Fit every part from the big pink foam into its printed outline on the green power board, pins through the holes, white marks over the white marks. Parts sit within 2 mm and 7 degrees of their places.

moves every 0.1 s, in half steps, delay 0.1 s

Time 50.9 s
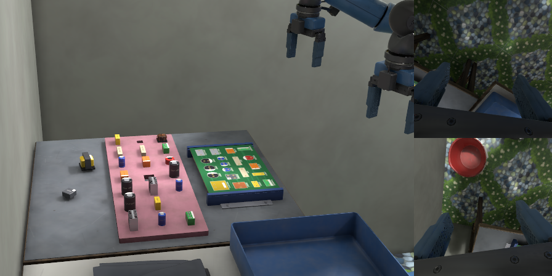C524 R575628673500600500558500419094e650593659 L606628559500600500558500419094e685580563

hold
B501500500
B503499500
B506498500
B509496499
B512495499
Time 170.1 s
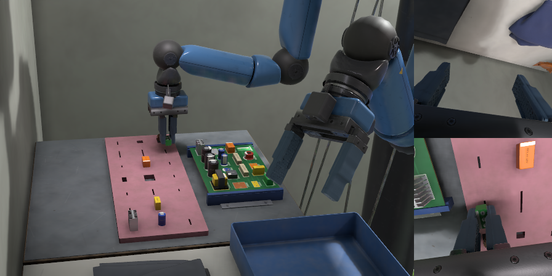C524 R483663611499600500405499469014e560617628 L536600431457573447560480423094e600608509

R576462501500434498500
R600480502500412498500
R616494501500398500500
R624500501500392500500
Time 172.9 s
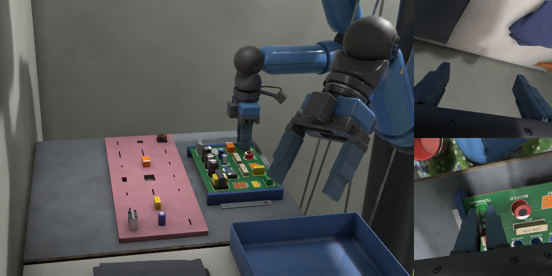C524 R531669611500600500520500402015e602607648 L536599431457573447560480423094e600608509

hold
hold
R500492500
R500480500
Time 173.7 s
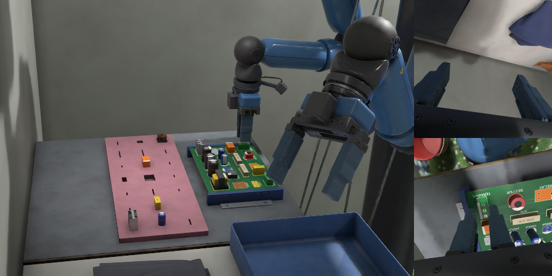C524 R529661612500600499520499402021e601608647 L536599431457573447560480423094e600608509

R443494518
R419498525
R399500530
R387500536502498500500
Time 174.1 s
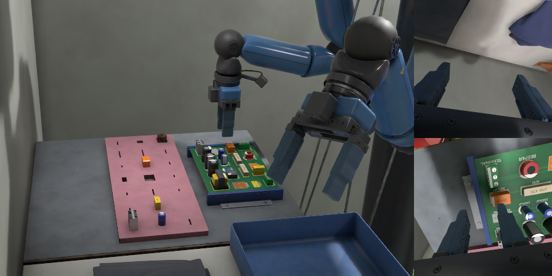C524 R512660617500600499520499402042e589614635 L536599431457573447560480423094e600608509

R380500537
R380502537
R393510534
R409522528
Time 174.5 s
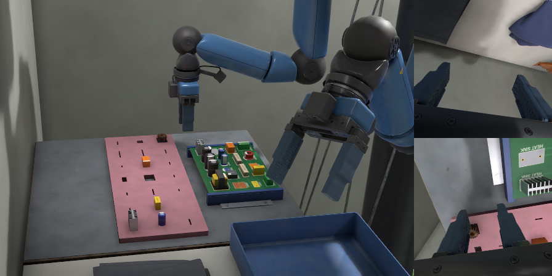C524 R487661625501600500521500402042e565617629 L536599431457573447560480423094e600608509

R433528521
R459524512
R480516505
hold
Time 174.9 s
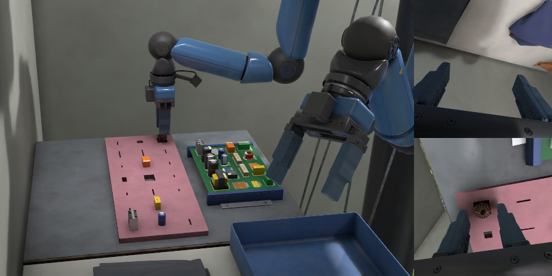C524 R476666629500600500521500402042e555617629 L536599431457573447560480423094e600608509

hold
hold
hold
R500508500
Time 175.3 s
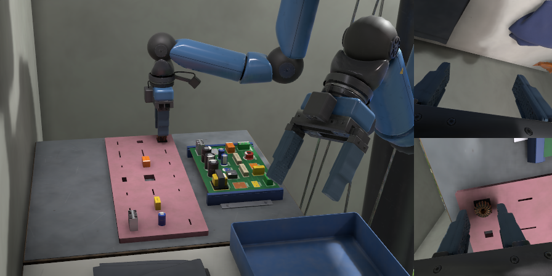C524 R476666629500600500521500402042e555617629 L536599431457573447560480423094e600608509

R500516500
R500522500
R500524500
R500518500
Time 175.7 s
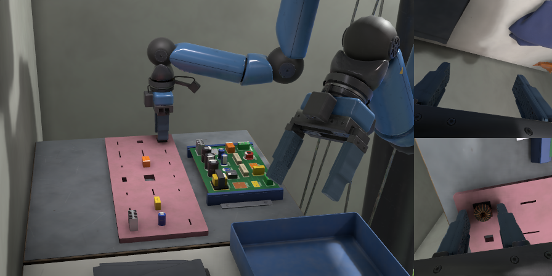C524 R476671628500600500521500402042e556617629 L536599431457573447560480423094e600608509

R500510500500498500479
hold
hold
hold
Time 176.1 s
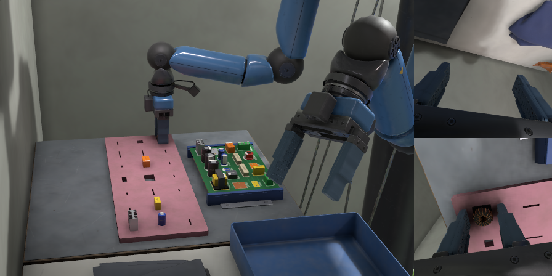C524 R476672628500600500522500402042e556617629 L536599431457573447560480423094e600608509

hold
hold
R502498500
R502488500
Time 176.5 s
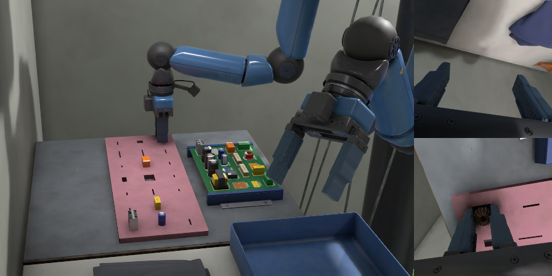C524 R476672628500600500522500402024e556617629 L536599431457573447560480423094e600608509

R502474498500500500496
R506454490
R515438479
R532440459
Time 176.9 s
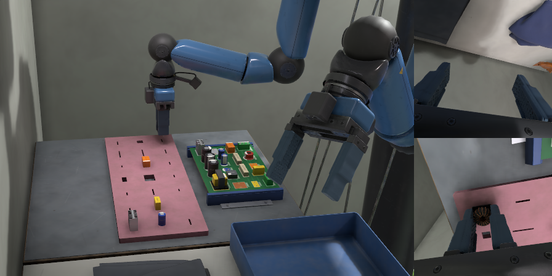C524 R478663626500600500522500402024e557617629 L536599431457573447560480423094e600608509

R544454442
R557474422
R570490409
R576498403
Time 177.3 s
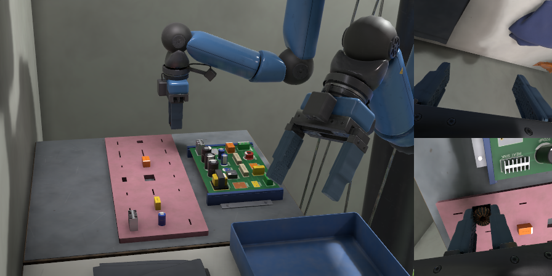C524 R490656610500600501522501402024e565617629 L536599431457573447560480423094e600608509

R576500401
R574502399
R574502399
R576500399
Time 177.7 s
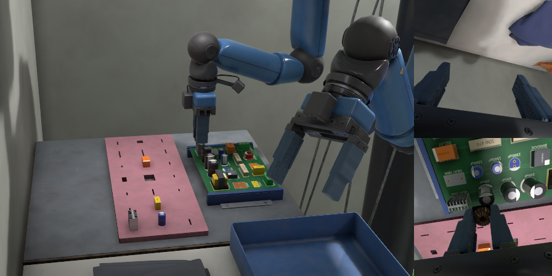C524 R506656588499600501522501402024e569617632 L536599431457573447560480423094e600608509

R574500401
R568502409
R561504418
R546510438
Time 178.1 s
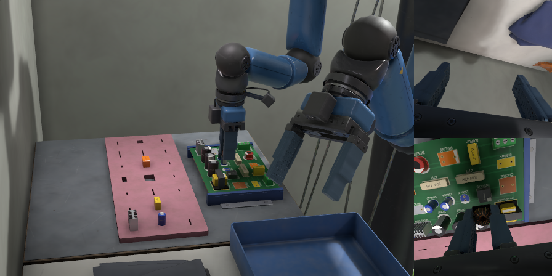C524 R521656568499600501522501402024e566617631 L536599431457573447560480423094e600608509

R532522457
R517534475
R506542488
R502536498
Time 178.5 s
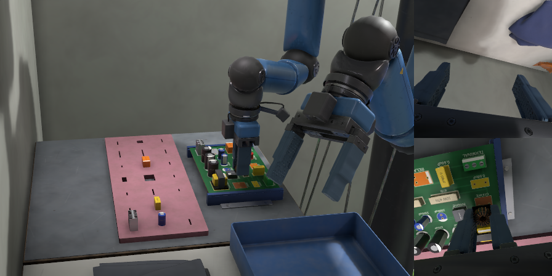C524 R526663561500600500522500402024e565617630 L536599431457573447560480423094e600608509

R500522500
R500510500
hold
hold
